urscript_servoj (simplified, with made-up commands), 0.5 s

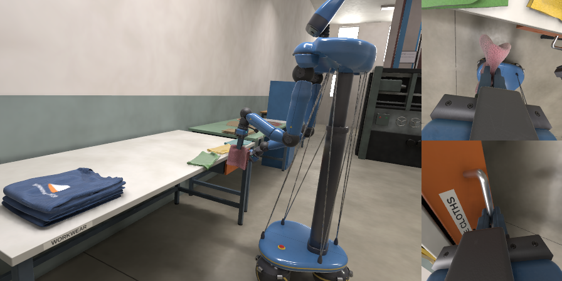R joints -16 -6 75 -23 -28 122, 505 -139 691, 69 0 -72, -72 -1 -69, 12. L joints -6 -2 120 -1 -111 6, 424 183 892, 10 0 -99, 1 -100 0, 9. Torso joints 702. Base. Camera -182 1731 1266, 46 -87 -20, -88 -48 7
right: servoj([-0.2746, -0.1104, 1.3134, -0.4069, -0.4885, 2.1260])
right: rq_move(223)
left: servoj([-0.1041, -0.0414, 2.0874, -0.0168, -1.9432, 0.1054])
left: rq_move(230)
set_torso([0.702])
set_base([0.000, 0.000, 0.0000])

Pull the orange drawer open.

right: servoj([-0.3156, -0.2287, 1.4385, -0.4013, -0.5395, 2.1524])
right: rq_move(254)
left: servoj([-0.1050, -0.0438, 2.0906, -0.0169, -1.9428, 0.1042])
left: rq_move(242)
set_base([0.000, 0.000, -0.0003])
